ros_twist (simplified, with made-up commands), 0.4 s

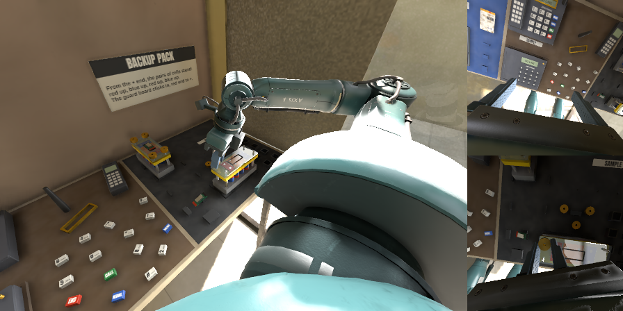R 349 -346 108, 26 7 -96, 25 -97 0, 22. L 467 105 283, 0 0 -100, 0 -100 0, 110. Base. Head -53 39. Camera 81 -68 439, 47 -62 -63, -80 -61 0

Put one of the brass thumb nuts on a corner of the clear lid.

right_twist: {linear: {x: 0.001, y: 0.001, z: -0.020}, angular: {x: 0.00, y: 0.00, z: 0.00}}
right_gripper: {position: 0.013}
left_twist: {linear: {x: 0.000, y: 0.000, z: 0.000}, angular: {x: 0.00, y: 0.00, z: 0.00}}
left_gripper: {position: 0.110}
cmd_vel: {linear: {x: 0.000, y: 0.000}, angular: {z: 0.000}}
head: {pan: 0.00, tilt: 0.00}
